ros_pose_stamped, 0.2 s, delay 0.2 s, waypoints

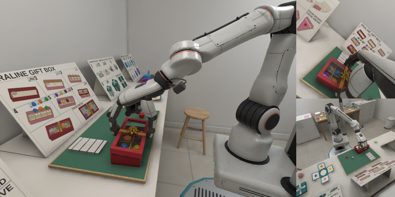R 485 282 82, 8 -1 -100, 96 26 8, 91, tips 21 8 177, 34 120 178, 9 120 177, -14 60 80, -31 60 73. Base. Camera 280 673 358, 34 -88 -33, -93 -37 3
pose: {position: {x: 0.4851, y: 0.2823, z: 0.0816}, orientation: {x: 0.608, y: 0.792, z: 0.022, w: 0.036}}
gripper: {position: 0.0907}
thumb: {thumb_x: 0.0213, thumb_y: 0.0080, thumb_z: 0.1766}
index: {index_x: 0.0340, index_y: 0.1198, index_z: 0.1781}
middle: {middle_x: 0.0089, middle_y: 0.1201, middle_z: 0.1774}
ring: {ring_x: -0.0144, ring_y: 0.0600, ring_z: 0.0797}
little: {little_x: -0.0313, little_y: 0.0596, little_z: 0.0726}
base: {forward: 0.0000, left: 0.0000, turn_left: 0.000}

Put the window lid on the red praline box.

pose: {position: {x: 0.4879, y: 0.2812, z: 0.0754}, orientation: {x: 0.608, y: 0.793, z: 0.019, w: 0.033}}
gripper: {position: 0.0768}
thumb: {thumb_x: 0.0215, thumb_y: 0.0174, thumb_z: 0.1768}
index: {index_x: 0.0338, index_y: 0.1167, index_z: 0.1781}
middle: {middle_x: 0.0088, middle_y: 0.1166, middle_z: 0.1770}
ring: {ring_x: -0.0147, ring_y: 0.0604, ring_z: 0.0793}
little: {little_x: -0.0308, little_y: 0.0595, little_z: 0.0726}
base: {forward: 0.0007, left: 0.0000, turn_left: 0.000}
